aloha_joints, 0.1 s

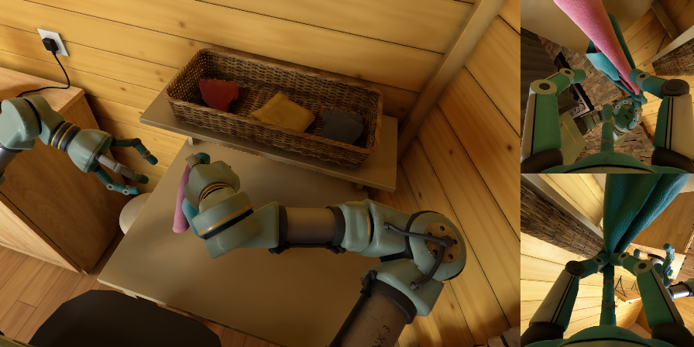R joints 96 29 -76 139 80 -99 18, 464 12 388, 69 49 -53, -57 82 0, 3, tips 0 -6 148, 8 6 147, -9 8 147. L joints 46 50 -22 113 139 -94 -103, 448 159 318, 8 -86 -51, 99 3 11, 70, tips 0 43 147, 37 -21 147, -38 -21 146. Torso joints 348. Base. Camera 118 -174 874, 60 13 -79, 29 -95 7
[0.796, 0.868, -0.386, 1.975, 2.420, -1.646, -1.805, 0.49, 0.000, 0.043, 0.147, 0.037, -0.021, 0.147, -0.038, -0.021, 0.146, 1.683, 0.512, -1.333, 2.434, 1.403, -1.727, 0.306, 0.02, 0.000, -0.006, 0.148, 0.008, 0.006, 0.147, -0.009, 0.008, 0.147, 0.348, 0.000, 0.000, 0.000]

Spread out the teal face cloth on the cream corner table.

[0.795, 0.868, -0.386, 1.975, 2.420, -1.646, -1.805, 0.49, 0.000, 0.043, 0.147, 0.037, -0.022, 0.147, -0.038, -0.022, 0.146, 1.778, 0.419, -1.429, 2.426, 1.464, -1.900, 0.598, 0.36, 0.000, 0.031, 0.118, -0.031, -0.017, 0.106, 0.030, -0.018, 0.105, 0.348, 0.000, 0.000, 0.000]
